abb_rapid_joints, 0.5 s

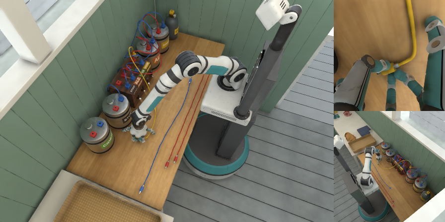R joints -48 51 91 -5 33 -58, 477 438 18, 10 3 -99, -34 94 0, 18, tips 0 -10 143, 94 -31 142, 9 17 139, -8 20 148, -99 -32 141. Torso joints 667. Base. Camera 66 958 1395, 20 -47 -86, -92 -38 0
MoveAbsJ [-47.6,51.4,90.6,-5.4,32.8,-58.1], vmax, fine, tool0;
g_MoveTo 18.1;
Set_thumb [0.0,-10.4,142.7];
Set_index [94.3,-31.0,142.3];
Set_middle [8.7,16.8,138.9];
Set_ring [-8.0,20.3,148.2];
Set_little [-99.2,-32.1,140.5];
Set_torso [666.8];
Set_base [0.0,0.0,0.0];

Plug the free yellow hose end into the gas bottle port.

MoveAbsJ [-46.7,46.4,91.2,-0.1,37.1,-58.3], vmax, fine, tool0;
g_MoveTo 40.2;
Set_thumb [0.0,-25.6,146.5];
Set_index [107.8,-35.3,133.2];
Set_middle [19.2,26.4,145.8];
Set_ring [-14.8,23.0,147.2];
Set_little [-107.2,-35.1,134.5];
